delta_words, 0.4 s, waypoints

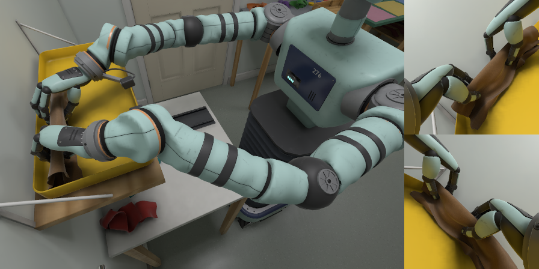R -299 328 279, -39 80 -46, -58 -60 -54, 10, tips 13 26 105, 18 49 105, 3 48 105. L -260 328 192, -60 80 1, 80 60 7, 4, tips 13 -29 105, 18 -49 105, 3 -41 106. Base. Camera 709, 2 80 59, 100 -3 0

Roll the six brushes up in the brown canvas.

R right 12 down 2 away 6 tipaway 0 close 2t500502499i500499499m500500500 L right 12 down 2 away 6 tipaway 0 close 1t500500500i500500500m500499500 B500500500
